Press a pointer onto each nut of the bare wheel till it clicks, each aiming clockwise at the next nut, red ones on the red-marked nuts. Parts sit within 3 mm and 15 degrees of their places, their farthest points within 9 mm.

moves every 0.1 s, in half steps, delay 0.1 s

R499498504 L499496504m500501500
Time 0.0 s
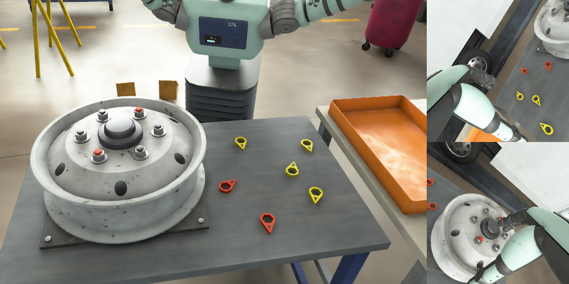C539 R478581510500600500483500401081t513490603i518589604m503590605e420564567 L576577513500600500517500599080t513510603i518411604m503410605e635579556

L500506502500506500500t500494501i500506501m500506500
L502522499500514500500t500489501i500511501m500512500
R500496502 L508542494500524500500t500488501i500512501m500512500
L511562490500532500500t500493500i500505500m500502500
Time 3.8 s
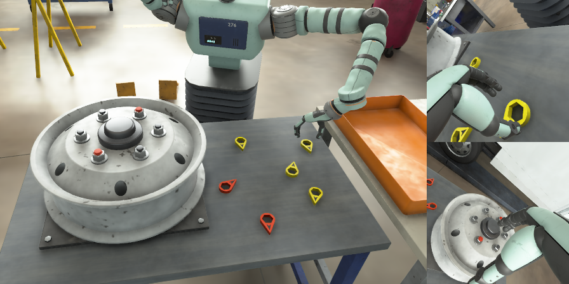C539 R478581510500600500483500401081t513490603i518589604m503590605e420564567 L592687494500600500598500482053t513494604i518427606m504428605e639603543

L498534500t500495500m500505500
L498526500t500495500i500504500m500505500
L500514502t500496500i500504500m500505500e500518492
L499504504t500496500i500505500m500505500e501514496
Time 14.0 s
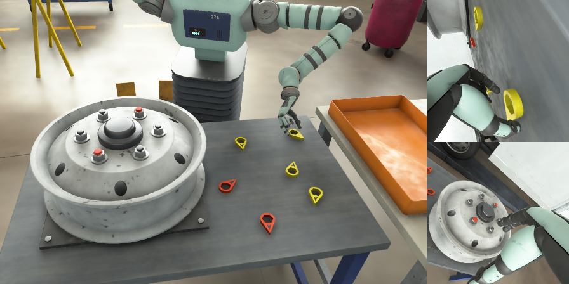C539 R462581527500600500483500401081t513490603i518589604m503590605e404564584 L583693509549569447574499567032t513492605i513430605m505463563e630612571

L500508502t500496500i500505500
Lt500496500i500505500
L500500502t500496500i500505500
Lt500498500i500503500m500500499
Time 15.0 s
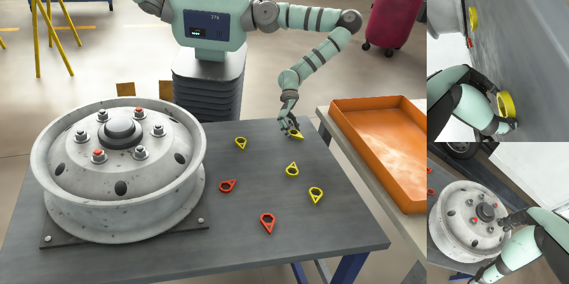C539 R462581527500600500483500401081t513490603i518589604m503590605e404564584 L583695509549569447574499567025t512487604i512436605m505463559e630615570

Lt501495500i501505500m500500497
hold
L500494502i501506499m500500499
L500474502500500502500
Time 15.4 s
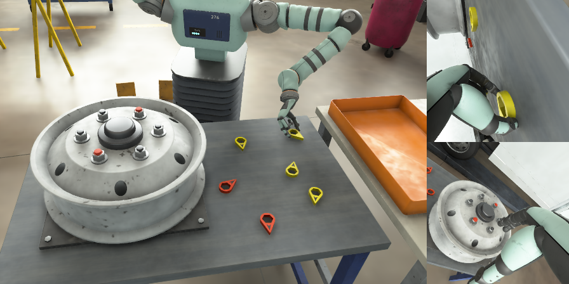C539 R462581527500600500483500401081t513490603i518589604m503590605e404564584 L583695509549569447574499567025t512488604i512436606m505463555e630615570

L500450502
L500442502
L496446501501500502500
L486464490510496509500
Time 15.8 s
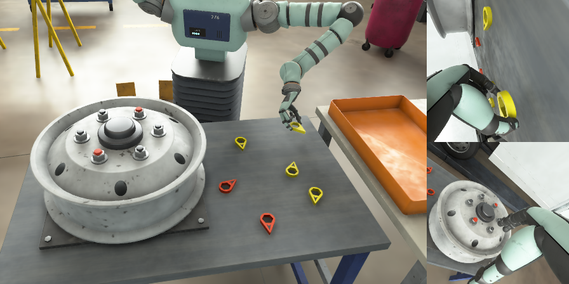C539 R462581527500600500483500401081t513490603i518589604m503590605e404564584 L583686509548570447574500567025t513488605i513436605m505463555e631609574

L477484478520492518500
L470494472523492524500
L470494472525492525500
L470492474525492525500
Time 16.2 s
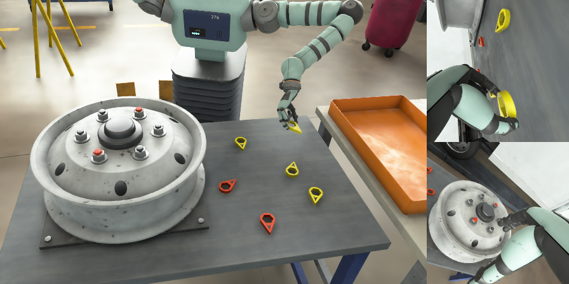C539 R462581527500600500483500401081t513490603i518589604m503590605e404564584 L579684505541581458571500570025t513488605i513436605m505463555e630607573

L469492476522490526500
L469494476522490526500
L470494474522492526500
L470494474522492526500
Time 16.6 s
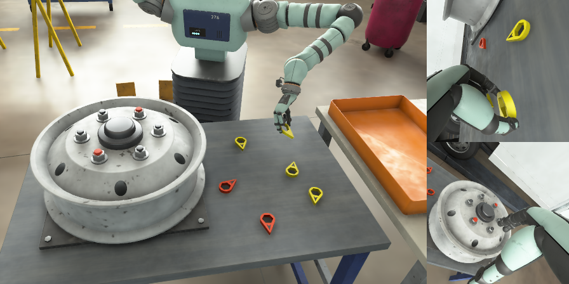C539 R462581527500600500483500401081t513490603i518589604m503590605e404564584 L571683498524595479565500576025t513488605i513436605m505463555e628608567

L471496474522490526500
L471496474522490528500
L471496474520492528500
L471496474520492528500
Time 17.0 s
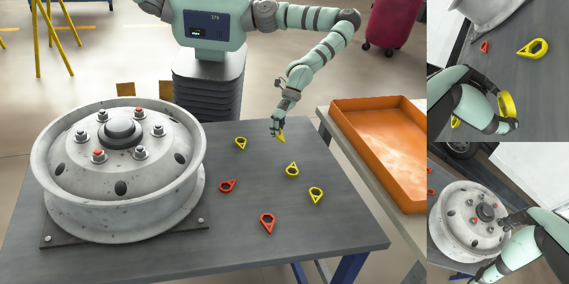C539 R462581527500600500483500401081t513490603i518589604m503590605e404564584 L564683493505600496560500580025t513488605i513436605m505463555e625611561

L471496476519490530500e481510468
L471496476519490530500
L471496474517490529500
L471498476517490529500
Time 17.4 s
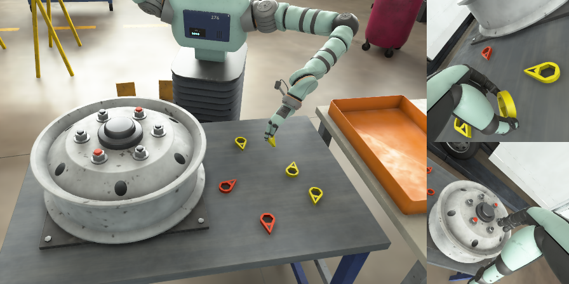C539 R462581527500600500483500401081t513490603i518589604m503590605e404564584 L557683487483598511554500584025t513488605i513436605m505463555e622613555

L471498476517492529500
L471498476517492531500
L471498476517490531500
L473498477515490531500t500493499m500500501
